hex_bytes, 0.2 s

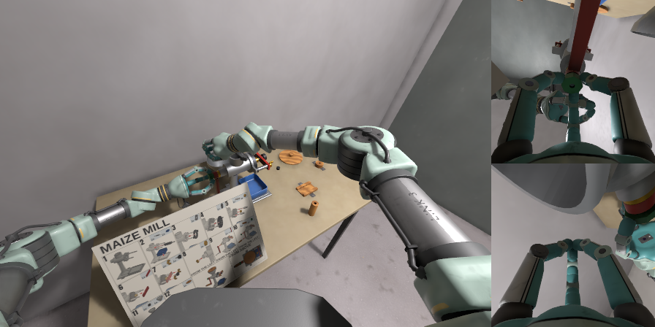R -143 418 569, -69 54 49, -57 1 -82, 0, tips 0 -8 146, 5 3 147, -8 3 146. L -141 499 506, 87 0 49, -37 66 66, 25, tips 0 20 145, 18 -12 145, -18 -9 146. Base. Camera 1469, 0 65 76, 100 0 0

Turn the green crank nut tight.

800800800800800800FFF8008008008008008008008008008008008008017F8CF4EC58008008008008008007FD7F1806800800800
